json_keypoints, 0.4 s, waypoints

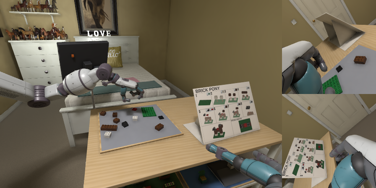R 670 -533 252, 52 82 -24, 76 -57 -31, 119, tips 21 -14 152, 30 130 154, 6 130 155. L 796 56 154, 24 -11 -97, -77 58 -26, 27, tips 24 -26 133, 25 -91 135, 8 -55 92. Base. Camera 303 -574 541, 60 69 -40, 75 -66 0
{"right": {"points": [608.3, -631.0, 281.7, 617.5, -492.9, 273.8, 723.3, -572.3, 231.1], "thumb": [21.3, -13.6, 151.9], "index": [29.9, 129.6, 153.6], "middle": [5.8, 130.3, 154.5]}, "left": {"points": [767.5, 68.8, 270.0, 777.8, 69.3, 148.2, 814.1, 42.1, 160.2], "thumb": [23.7, -25.7, 133.0], "index": [24.5, -91.3, 135.1], "middle": [8.5, -54.5, 92.5]}, "base": [0.0, 0.0, 0.000]}

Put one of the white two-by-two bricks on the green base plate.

{"right": {"points": [608.3, -631.5, 281.5, 617.5, -493.3, 273.7, 723.3, -572.7, 231.0], "thumb": [21.2, -13.5, 151.9], "middle": [5.7, 130.2, 154.5]}, "left": {"points": [792.3, 64.5, 193.4, 773.7, 78.4, 73.5, 810.1, 50.5, 73.4], "thumb": [23.8, -25.6, 132.9], "index": [24.0, -91.4, 135.1], "middle": [8.5, -54.6, 92.5]}, "base": [0.0, -0.1, 0.000]}
